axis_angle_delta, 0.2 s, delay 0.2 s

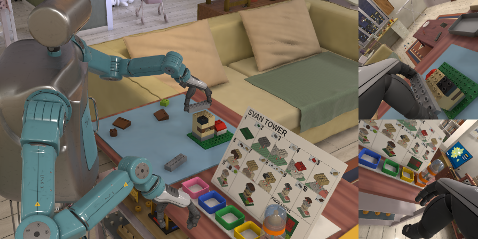R 385 -321 947, 0 0 -100, 100 0 0, 57, tips 15 10 124, 21 83 125, 4 83 125. L 519 349 946, 0 0 -100, -91 -42 0, 90, tips 15 4 125, 21 -101 125, 4 -101 126. Base. Camera 308 -1316 1852, 7 86 -50, 100 -8 1

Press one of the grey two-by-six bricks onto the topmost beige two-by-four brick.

right position: 0.0 0.0 0.0; rotation: 0.88 -0.42 0.21 0.1; gripper: 5.7; thumb: 0.0 -0.1 0.0; index: 0.0 0.0 0.0; middle: 0.0 0.0 0.0
left position: 1.6 -1.0 -0.3; rotation: 0.09 -0.01 1.00 4.7; gripper: 7.6; thumb: 0.1 -3.4 0.1; index: -0.1 2.4 0.3; middle: 0.0 1.0 0.1
base: 0.0 0.0 0.0
